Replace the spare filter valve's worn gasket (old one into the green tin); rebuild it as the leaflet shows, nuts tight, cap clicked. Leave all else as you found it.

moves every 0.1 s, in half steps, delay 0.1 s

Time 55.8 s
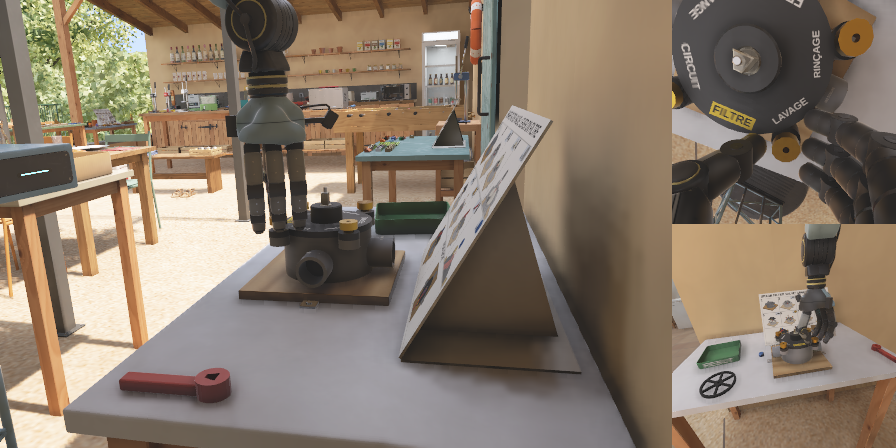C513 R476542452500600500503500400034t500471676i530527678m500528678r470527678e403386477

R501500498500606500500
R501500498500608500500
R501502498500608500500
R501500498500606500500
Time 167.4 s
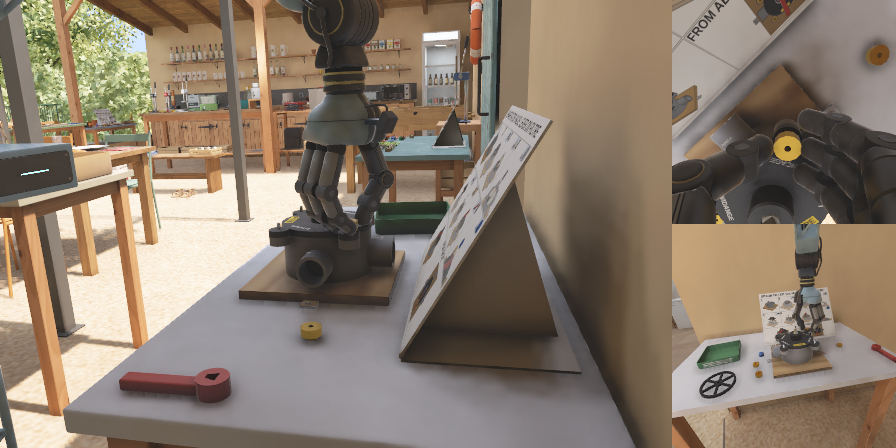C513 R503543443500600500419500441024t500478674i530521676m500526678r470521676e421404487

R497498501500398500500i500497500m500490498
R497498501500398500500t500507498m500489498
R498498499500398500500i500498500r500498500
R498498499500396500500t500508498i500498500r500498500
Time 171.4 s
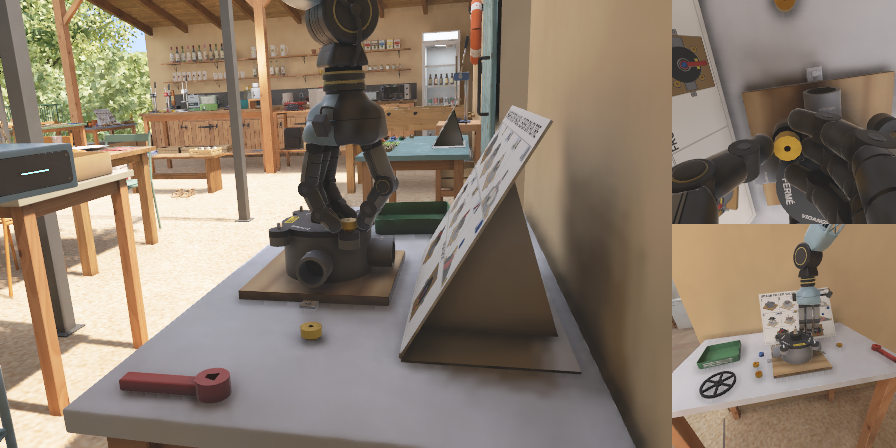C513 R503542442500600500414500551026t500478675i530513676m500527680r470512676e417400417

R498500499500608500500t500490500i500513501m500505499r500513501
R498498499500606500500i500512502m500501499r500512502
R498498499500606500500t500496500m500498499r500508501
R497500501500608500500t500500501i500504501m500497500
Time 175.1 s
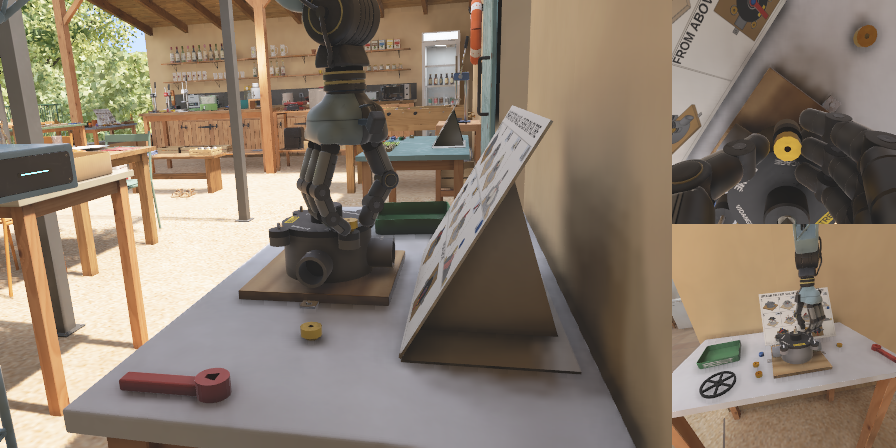C513 R503542443500600500406500467027t500475676i530521678m500526678r470522678e421407490

R502500501500490500500t500504500r500497500
R500500500500458500500t500504499i500498499m500495499r500498499
R499500502500422500500t500508497i500496498m500491498r500497498e495480469
R497500501500402500500t500511495i500495498m500489498r500495498
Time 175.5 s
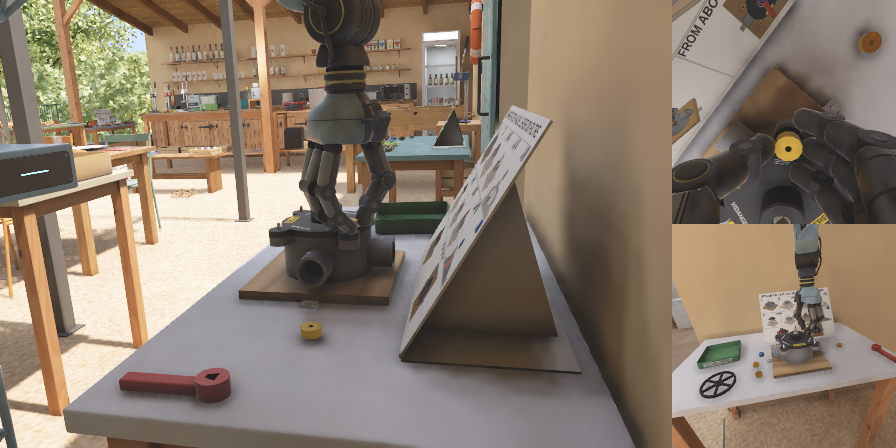C513 R504542443499600500411499455025t500479676i530517678m500528678r470517678e421406488

R497498501500398500500
R496498500500398500500t500511496i500496499m500489498
R497498498501398498500
R497498498501398498500m500489497r500499500
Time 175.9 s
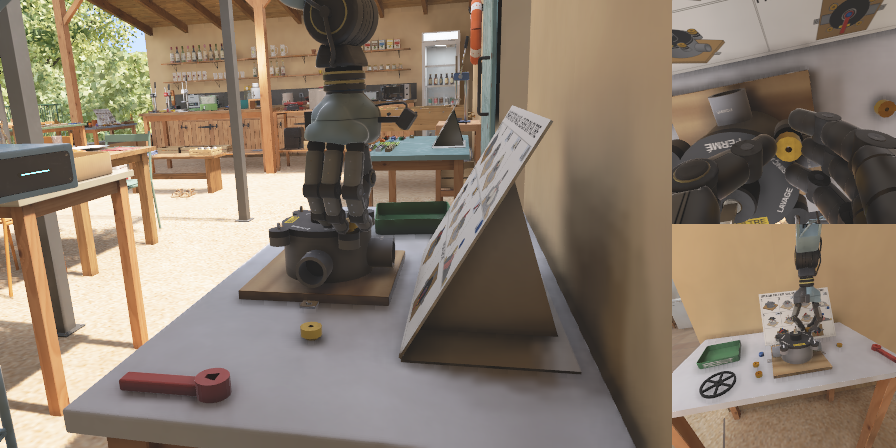C513 R503542444499600500461499408022t500481675i530512676m500526679r470513676e420401480

R497498498500396500500r500499500
R498500496500394500500t500511496i500499500m500488497e497486454
R498498496500392500500r500499500
R498498496500392500500
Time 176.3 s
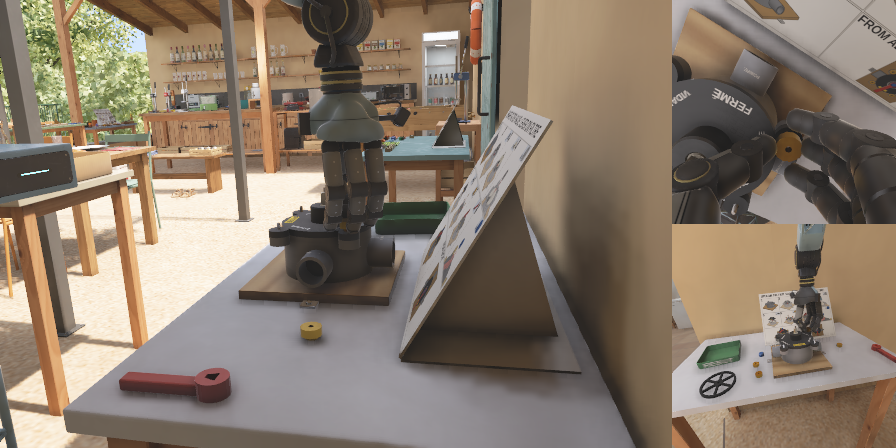C513 R502542444500600500532500405022t500481675i530511676m500526679r470512676e419397470

R499500495500394500500
R500500496500394500500
R501498494500394500500
R501498494500392500500
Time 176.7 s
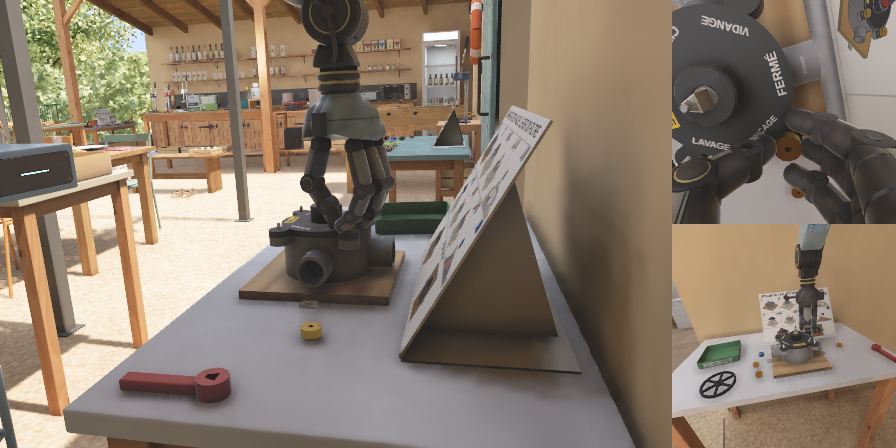C513 R502542443500600499588500453022t500481675i530510676m500526679r470511676e418395460

R503500495500392500500
R503500495500394500500
R505500496500394500500
R505500496500394500500
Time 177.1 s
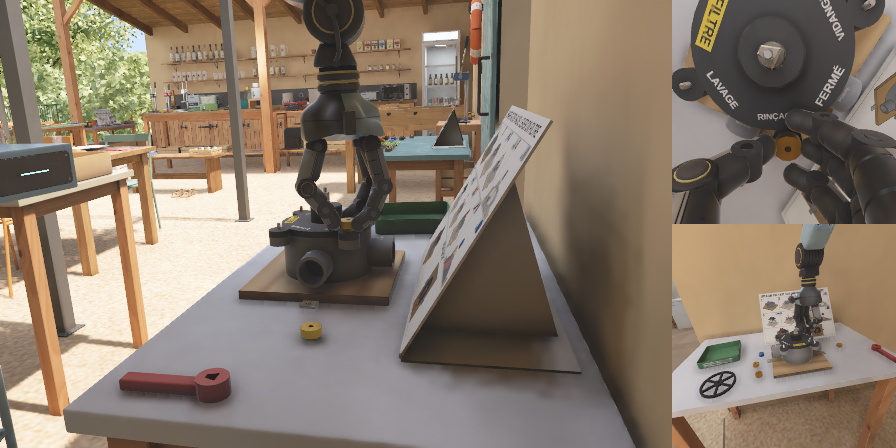C513 R502542443500600500596500526022t500480675i530510676m500526679r470511676e417394449

R504500498500392500500e501504454
R504500498500392500500
R505500499499394502500
R505500499499394502500
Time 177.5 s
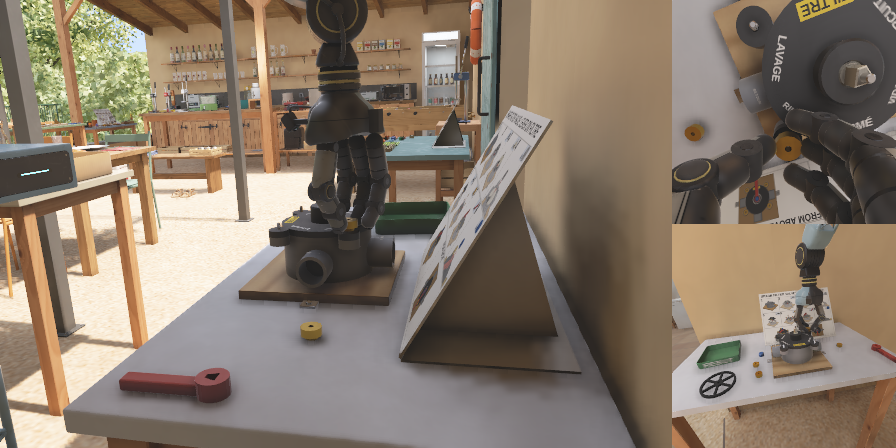C513 R502542442500600500552500585022t500480675i530510676m500526679r470511676e417394440

R504500500500394500500
R504500500500392500500
R503500502500392500500
R503500502500394500500
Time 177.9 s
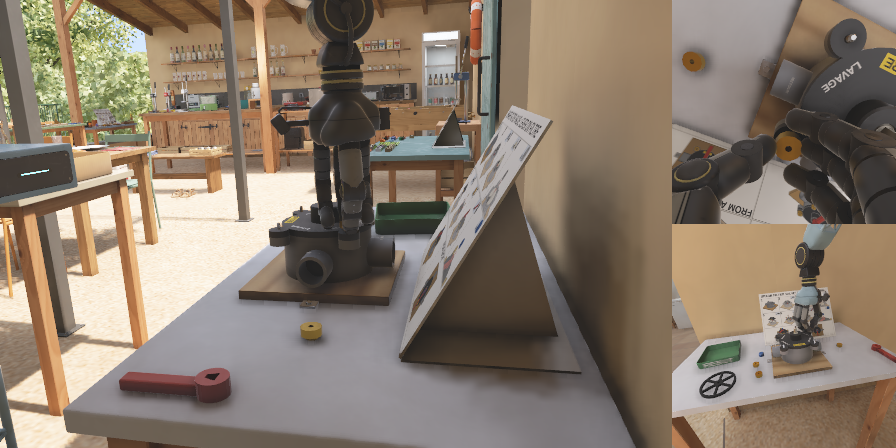C513 R503542442500600500480500598022t500481675i530510676m500526679r470511676e417396429

R502500504500394500500
R502500504500394500500
R501500503500394500500
R501500503500396500500i500499500m500487496r500499500e501516459
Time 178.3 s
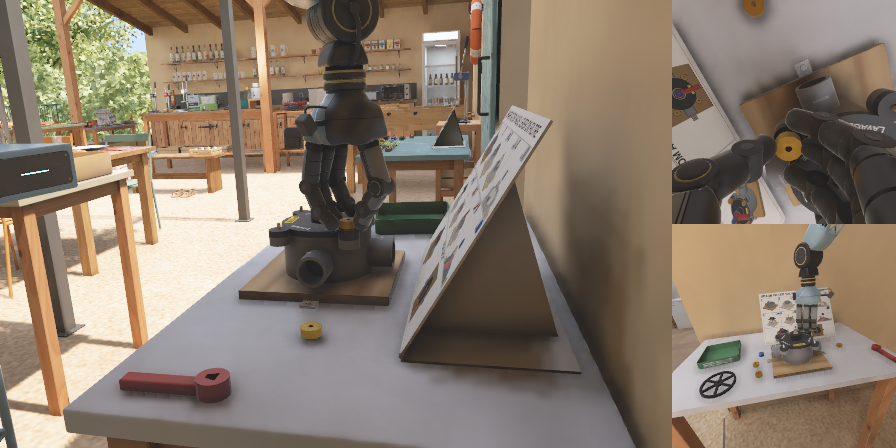C513 R503542442500600500418500558022t500481675i530510676m500526679r470511676e417399419

R501500503498412499500
R499500502498450499500
hold
hold
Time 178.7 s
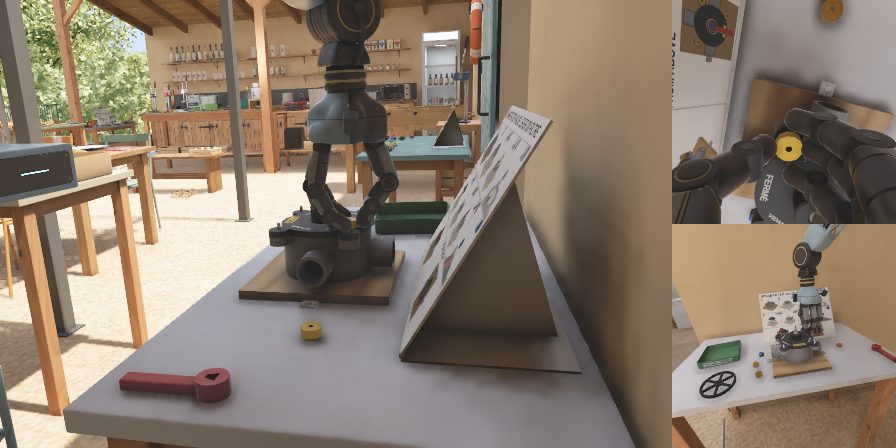C513 R504542443500600499400500503022t500481675i530509676m500526679r470510676e417402413

Rt500510497m500488497
R496500500501510498500t500504499m500495499
R497502498501542498500t500499500m500501500
R497502498502578501500i500501500r500501500
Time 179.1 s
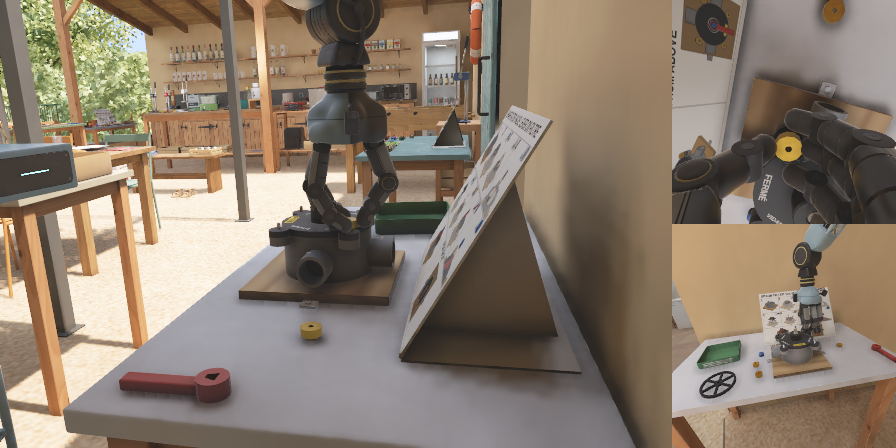C513 R504542443500600500400500505022t500481676i530509676m500526679r470510676e417401413

R498502499502602501500t500500499i500502500m500501500r500502500
R499500497500608500500t500500499m500501500
R497498498500608500500t500499499i500503500m500503500r500503500
R497498498500606500500t500494500i500508501m500506500r500508501
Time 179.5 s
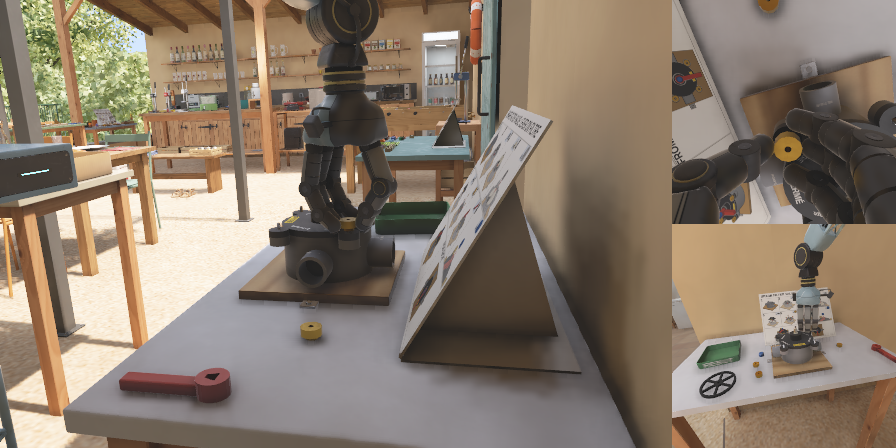C513 R503543442500600500422500562026t500478676i530511676m500528679r470512676e417399421

R497498498500606500500t500491500i500514501m500506499r500513501
R498498499500606500500i500513502m500503499r500512502
R497500501500608500500t500496500i500510501m500499499r500509501
R497500501500608500500i500505501m500497500
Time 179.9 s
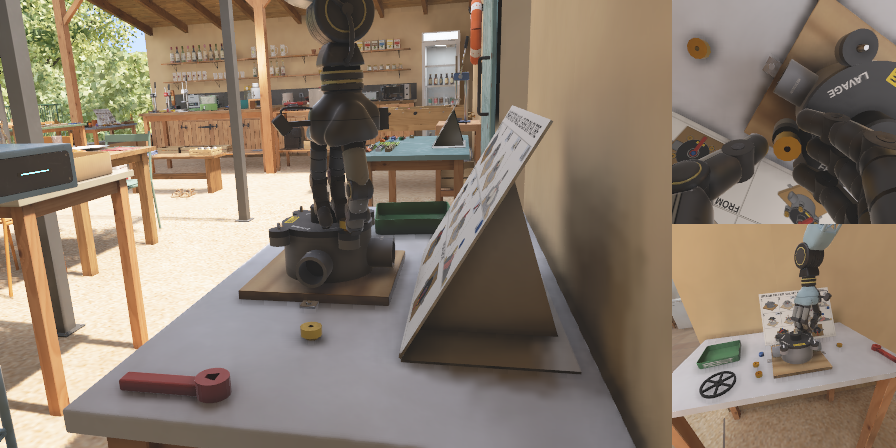C513 R503542442500600500485500599039t500471675i530522677m500533678r470523677e417396430

R497498501500606500500m500497500
R500498500500606500500m500497500
R500500500500606500500m500497500e501496554
R499500502500606500500
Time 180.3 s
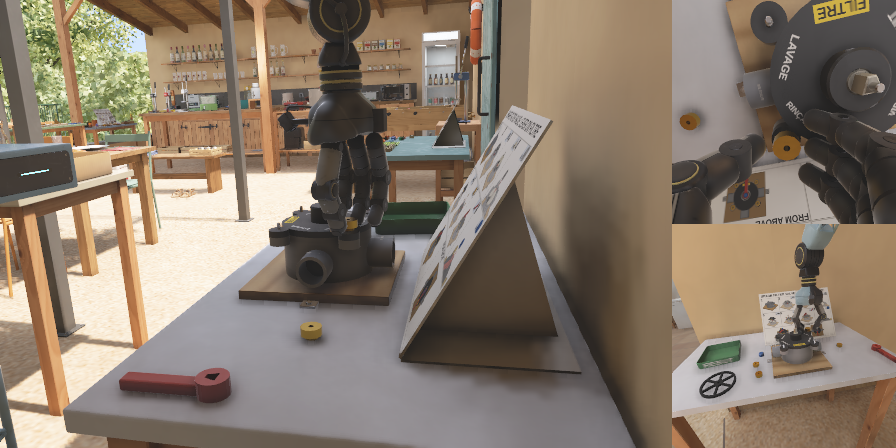C513 R502542442500600500557500582037t500470675i530527678m500530678r470527678e417394440

R498500503500606500500
R499500502500608500500
R499500502500608500500
R499500502501606498500
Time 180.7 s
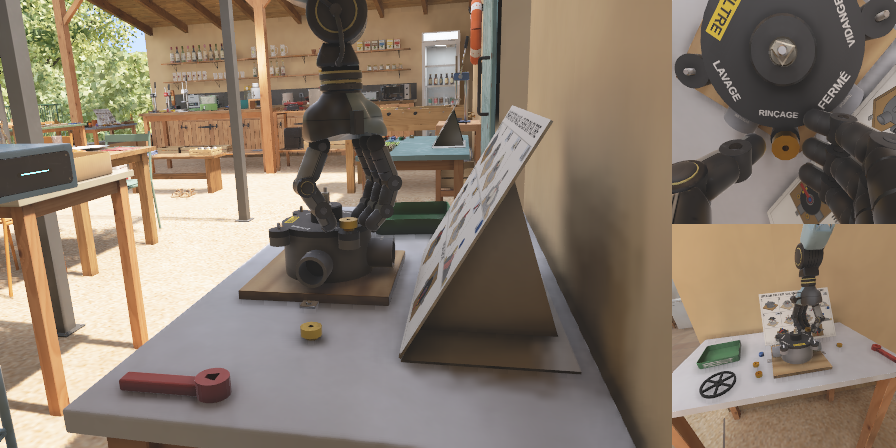C513 R502542443500600500598500520035t500470675i530527678m500528678r470527678e418394450

R499500502501606498500
R501500503500606500500
R502500504502606501500e504510556
R502500501500606500500
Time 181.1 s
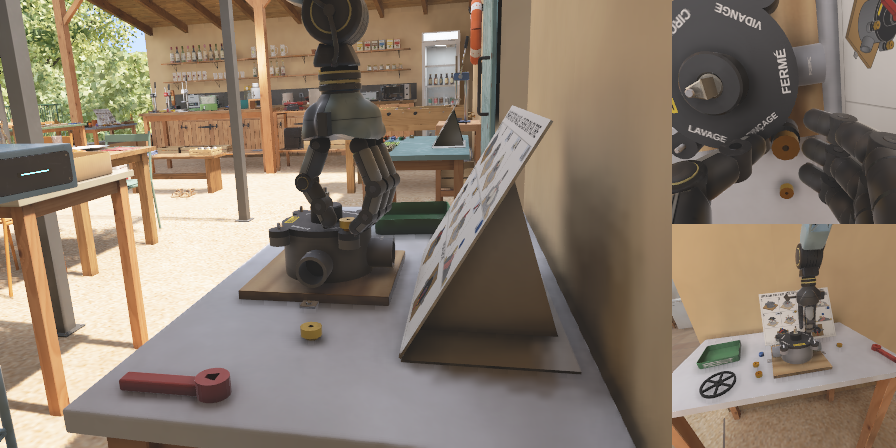C513 R502542443500600500585500448035t500470675i530527678m500528678r470527678e418395460

R500498500500606500500
R502498501500606500500
R502500501500606500500
R502502501500606500500
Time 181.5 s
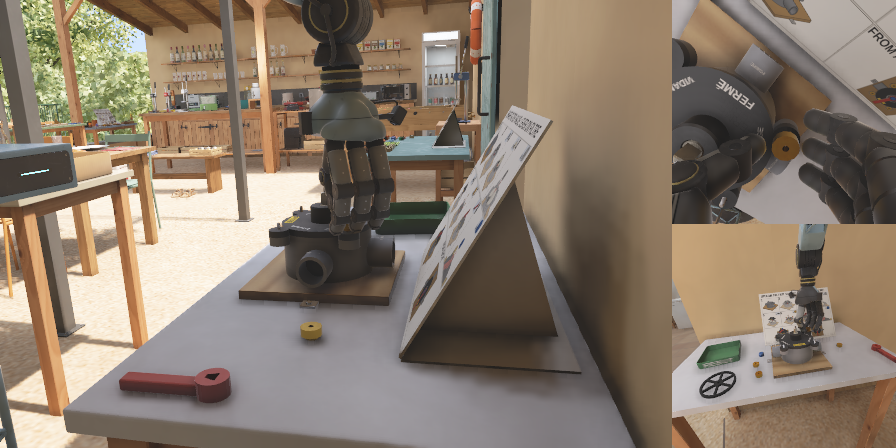C513 R503542443500600500527500404035t500470675i530527678m500528678r470527678e419397470

R501500498500604500500
R501500498500602500500
R501500498500602500500
R503500499500602500500e505526554
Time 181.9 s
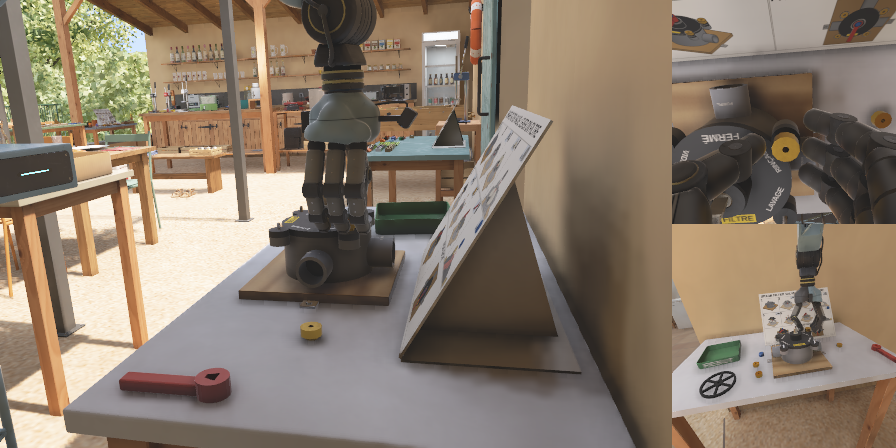C513 R503542443500600500455500411035t500470675i530527678m500528678r470527678e420401480

R501502498500602500500
R501502498500588500500
R499500497500554500500
hold
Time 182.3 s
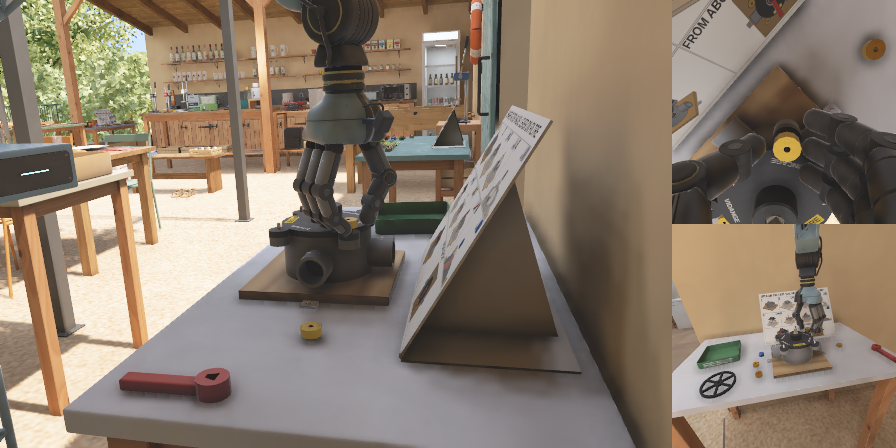C513 R503542443500600500408500460035t500470675i530527678m500528678r470527678e421406490

R500500500
hold
Rm500499500
R500500500500498500500t500503500i500496500m500496500r500497500
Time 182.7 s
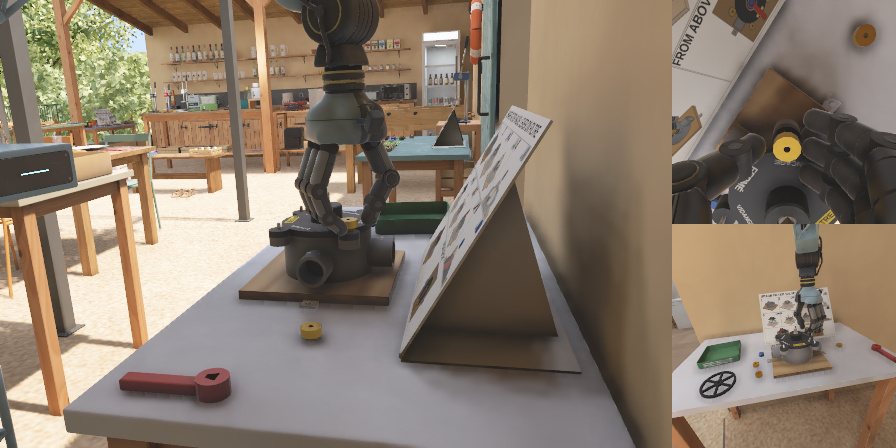C513 R503542443500600500405500468035t500470675i530527678m500528678r470527678e421406491

R502500501500496500500t500507500i500493500m500492500r500493500
Rt500510500i500490500m500490500r500490500
R500500500500496500500t500499500i500501500m500499499r500501500
R502500501500496500500t500500499i500502499m500498498r500503500
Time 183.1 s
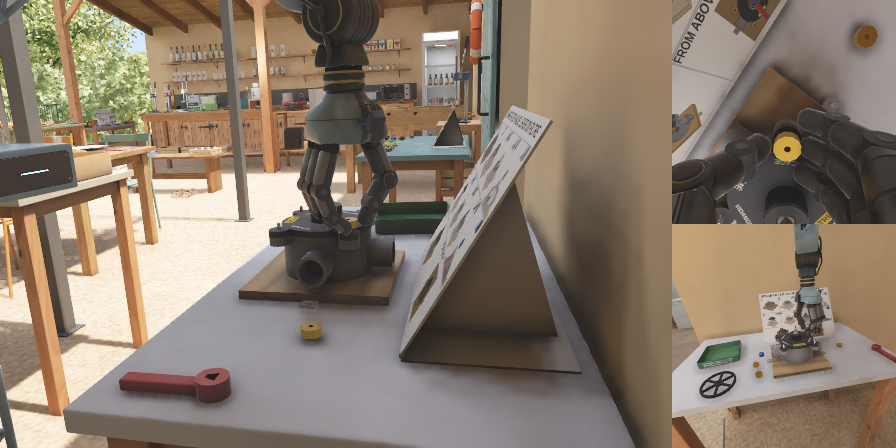C513 R503542443500600500406500466025t500477676i530520678m500525679r470520678e421406490

R503500499500494500500t500504498i500501499m500495498r500502499
R500500500500468500500t500510496i500496498m500492497r500497498
R499500502500432500500i500496499m500492498
R499498502500406500500t500508497i500495499m500490497r500495499
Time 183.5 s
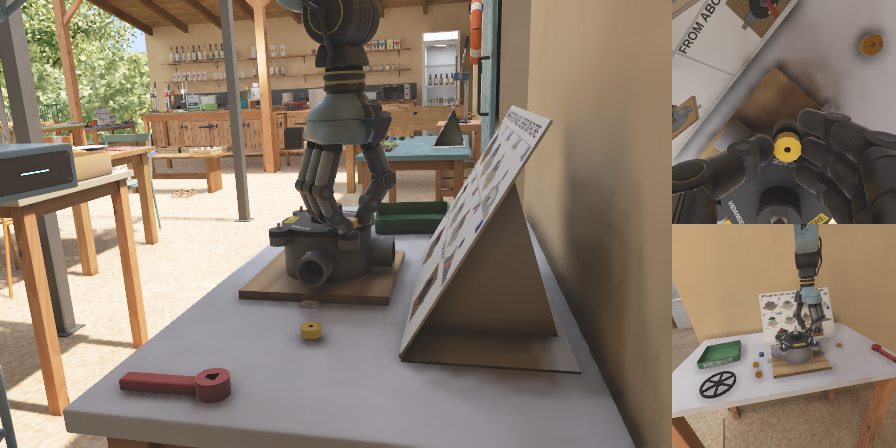C513 R503542443500600500412500452023t500479674i530520676m500525678r470522676e421406489

R499498502500400500500t500507498m500490498
R497498501501398498500
R497498501501398498500t500507498i500498500m500489497r500498500e493478456
R498498499500398500500m500488497r500498500
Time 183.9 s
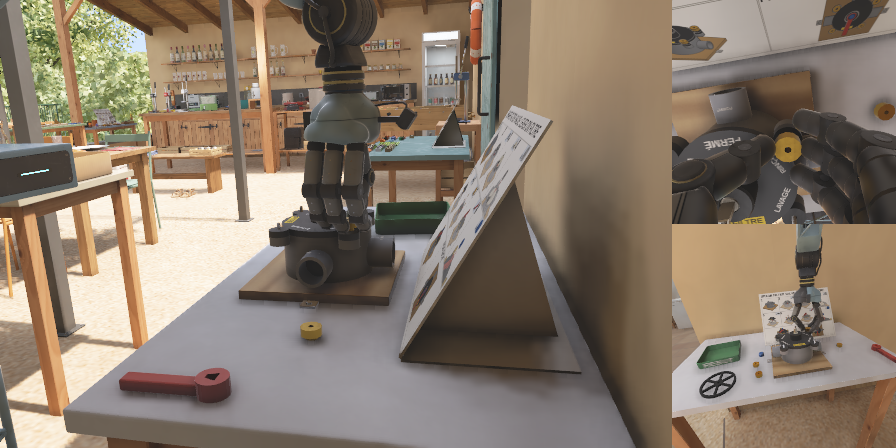C513 R503542444500600500464500407022t500480674i530516676m500526678r470518676e420401480

R497498501498398499500t500508497i500498500
R498498499500398500500
R497498498500396500500m500488497r500499500
R499500497500394500500t500509497
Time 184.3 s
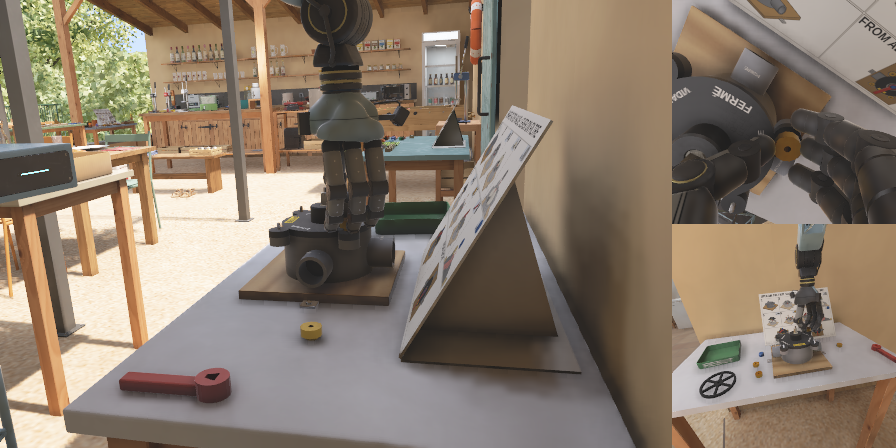C513 R502542444500600500534500406022t500480674i530515676m500525679r470516676e419397471

R498498496500392500500
R498498496500392500500
R499500497500394500500
R500500496500394500500
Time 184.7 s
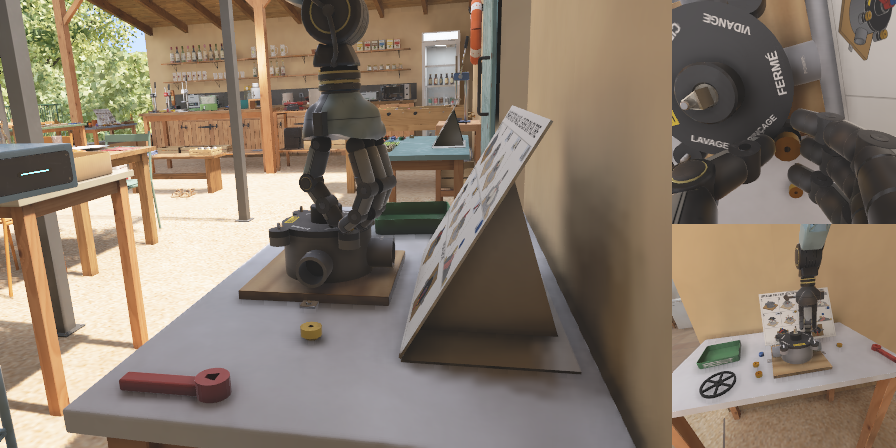C513 R502542443500600499589500455022t500479674i530514676m500525679r470515676e418395461

R500500496500394500500
R500500496500392500500
R502500497499392502500
R502500497499394502500e500502456
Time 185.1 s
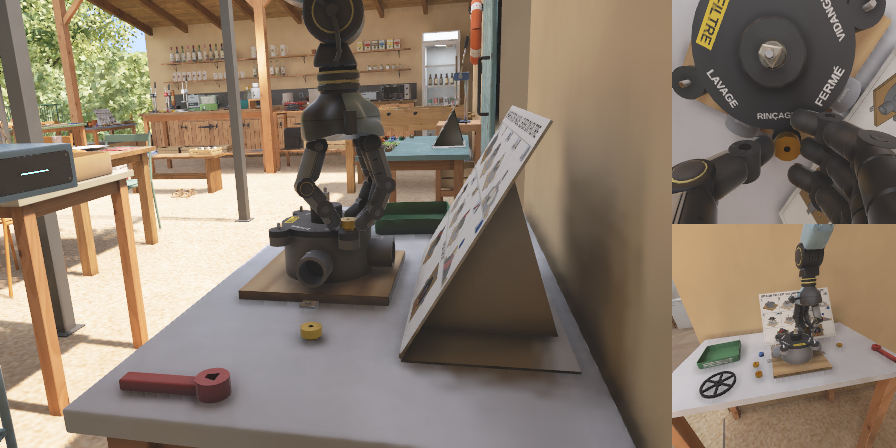C513 R502542443501600500596500529022t500479674i530514676m500525679r470515676e417394450

R502500497500394500500
R502500497500394500500
R504500498499394502500
R504500498499394502500
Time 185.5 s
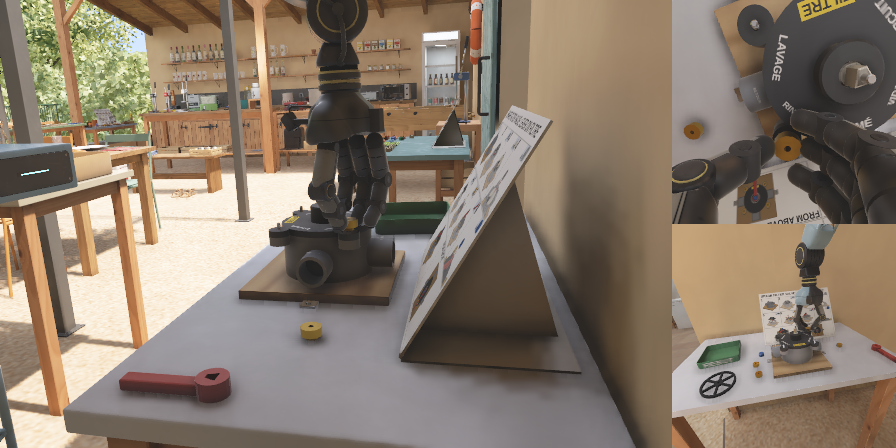C513 R502542442500600500551500586022t500480674i530514676m500525679r470515676e417394441

R504500498500392500500
R503500499500392500500
R504500500500394500500t500509497i500499500m500487496r500499500
R503500502499394502500e502512457
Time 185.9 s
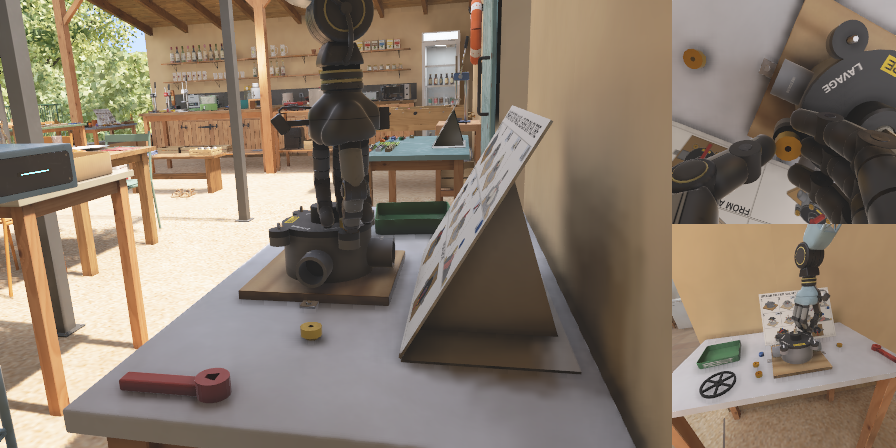C513 R503542442500600500478500598022t500480674i530514676m500525679r470515676e417396430

R503500502500394500500
R502502504500392500500
R502500501500394500500
R501500503500394500500i500499500m500485496r500499500
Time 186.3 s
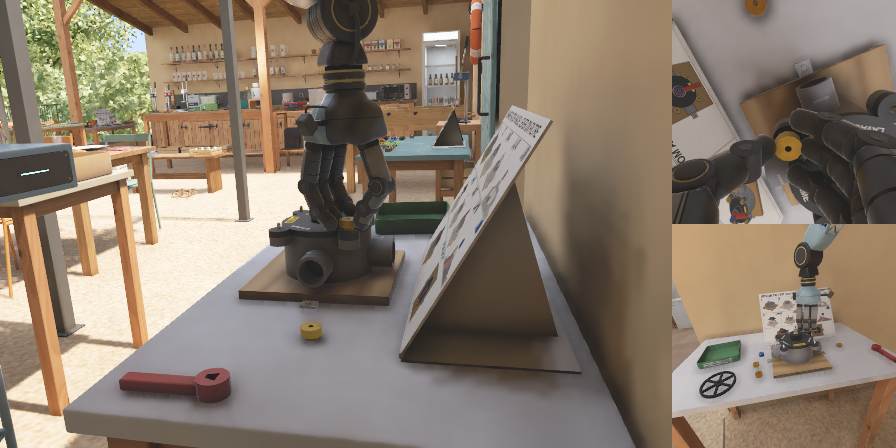C513 R503542442500600500417500556022t500480674i530513676m500526679r470515676e417398421

R501502503500402500500
R499500502500434500500
R500500500500472500500
hold
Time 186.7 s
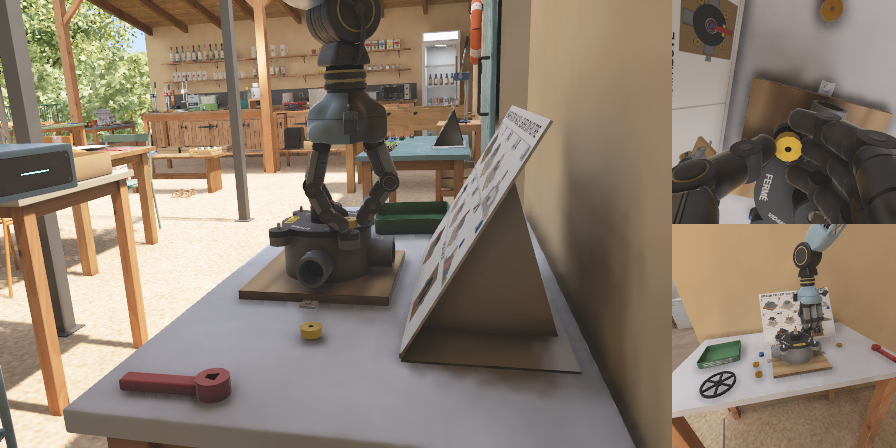C513 R504542443500600500400500503022t500480674i530513676m500526679r470514676e417402412

hold
R498502499t500507498m500488497
R498502499498510499500t500503499m500495499
R498502499500544500500t500499500m500501500
R498502499500580500500i500501500r500501500
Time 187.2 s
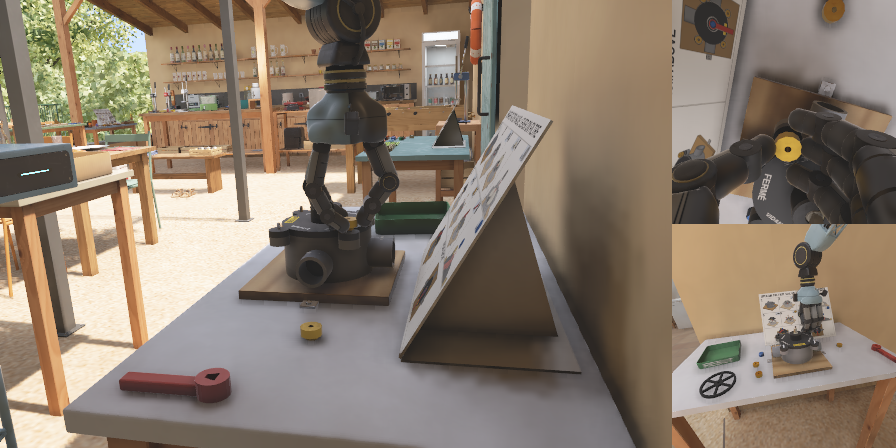C513 R504542443500600500400500504022t500480675i530513676m500526679r470514676e417402412

R497502498501600498500t500499500i500502500m500501500r500502500
R497498498501606498500m500501500
R497498498500608500500t500498500i500504500m500502500r500504500e497480556
R498500499500608500500t500494500i500509501m500504499r500508501
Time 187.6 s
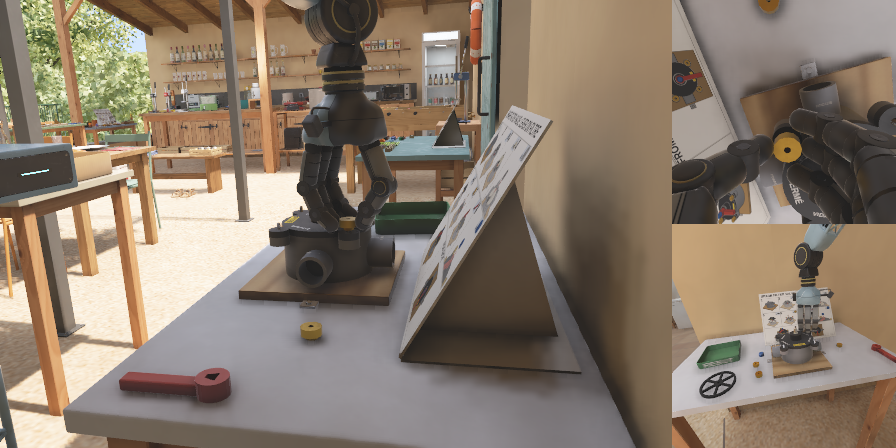C513 R503542442500600500422500562026t500478675i530514676m500527679r470515676e417398420

R499498502500606500500t500491500i500511501m500502499r500510501
R498498499500606500500t500494501i500509502m500500499r500508502
R498498499502606501500i500506502m500498500r500505502
R497500501500606500500i500503501m500498500r500503501
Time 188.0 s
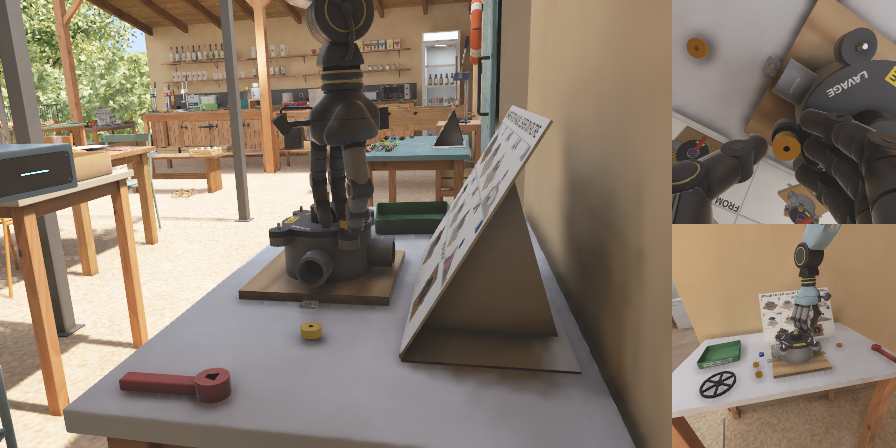C513 R503542442500600500486500599035t500471675i530524677m500530678r470524677e417396431

R497498501500606500500
R497500501500606500500i500501500
R500500500500608500500
R499500502500608500500
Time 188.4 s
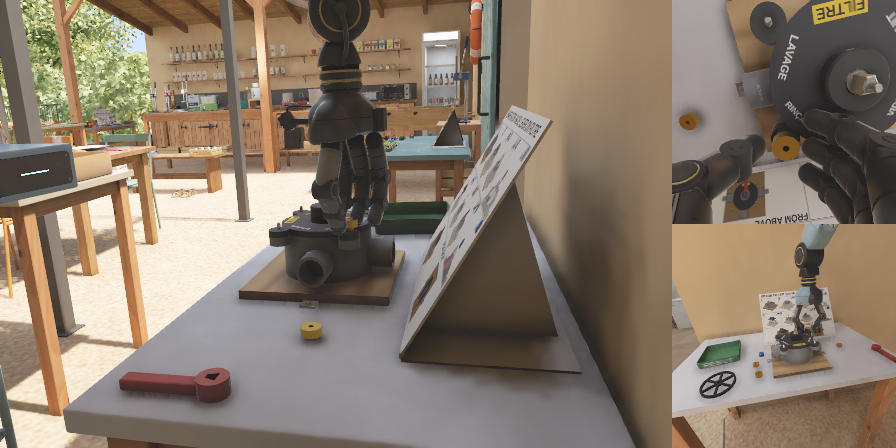C513 R502542442500600500557500582035t500470676i530527678m500528678r470527678e417394440

R499498502500606500500e501498554
R499500502502606501500
R499500502500606500500
R499500502500606500500
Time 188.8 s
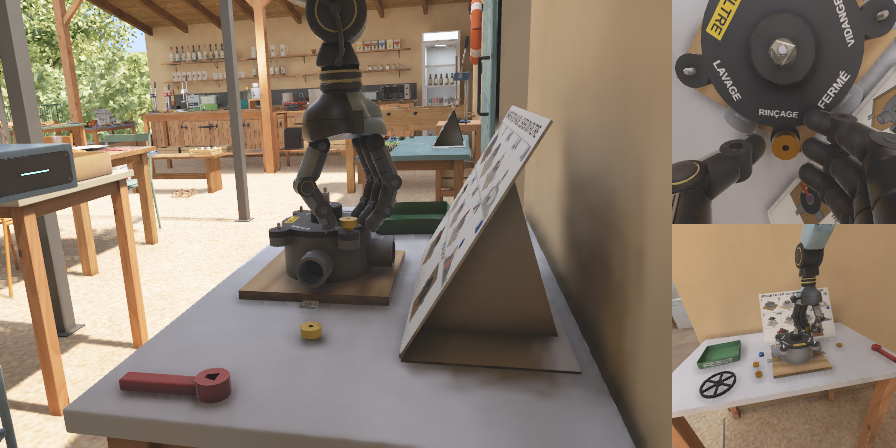C513 R502542443500600500598500520035t500470676i530527678m500528678r470527678e417394450

R498500503500606500500
R501500503500606500500
R502500501500606500500
R502500501500606500500e502512555
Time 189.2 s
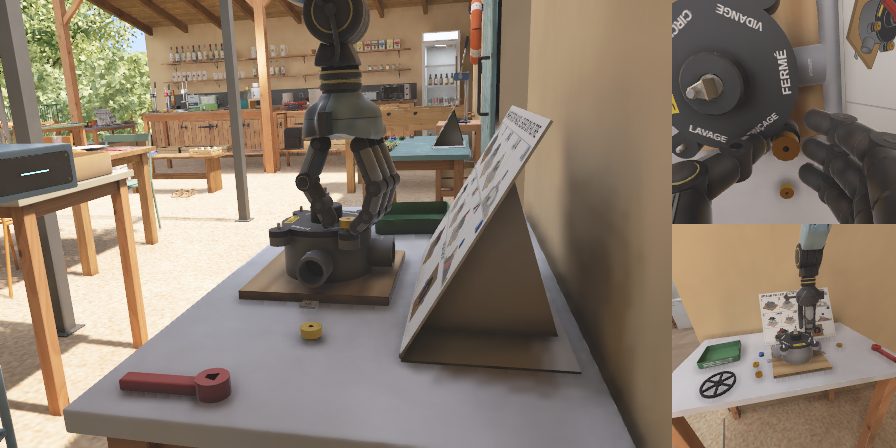C513 R502542443500600500585500448035t500470676i530527678m500528678r470527678e418395460

R502500501500608500500
R502500501500608500500
R502500501500606500500
R500500500500604500500
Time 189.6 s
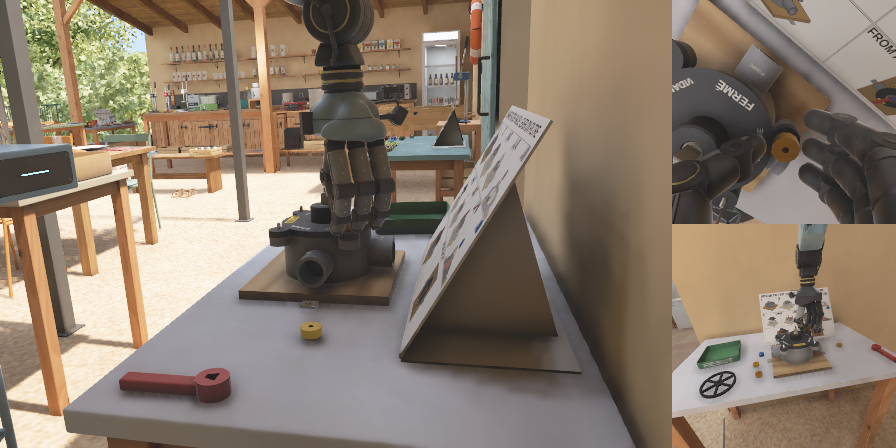C513 R503542443500600500526500404035t500470676i530527678m500528678r470527678e419398470

R502500501500602500500
R503500499500602500500
R501502498500602500500e505524554
R501500498500602500500
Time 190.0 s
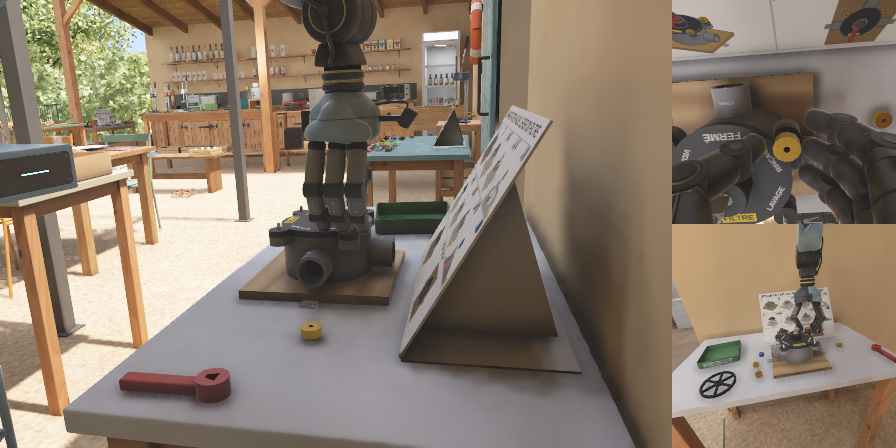C513 R503542443500600500455500411035t500470676i530527678m500528678r470527678e420401480

R500502500500602500500
R502500497500590500500
R501500498500554500500
hold
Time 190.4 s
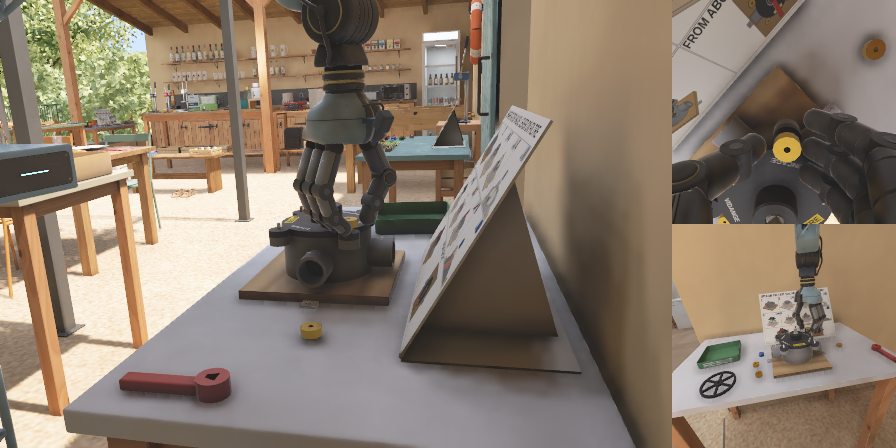C513 R503542443500600500408500460035t500470676i530527678m500528678r470527678e421406489

hold
Ri500499500m500498499
R500500500500496500500t500504500i500496500m500495499r500496500
Rt500507500i500493500m500492500r500493500
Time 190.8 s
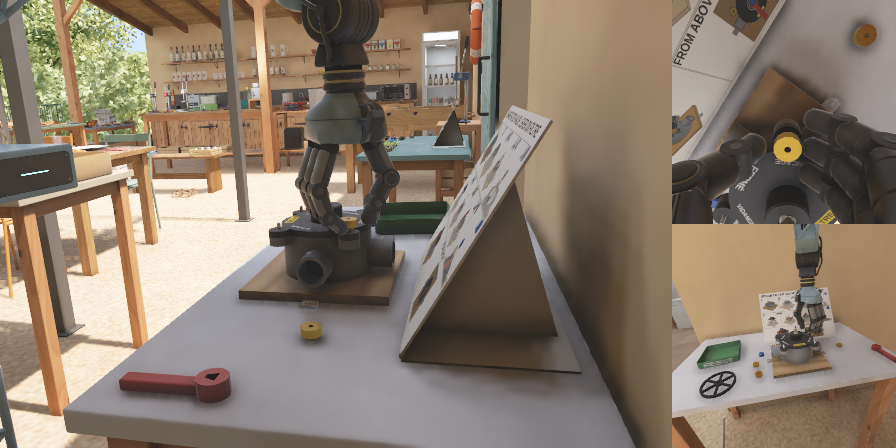C513 R503542443500600500405500468034t500470676i530527678m500528678r470527678e421407490

R501500498500496500500t500510500i500490500m500500501r500490500
R500500500500496500500t500505500i500495500m500501500r500495500
R502500501500488500500t500505500i500495500r500495500
R499500502500458500500t500502500i500499500m500496499r500499500
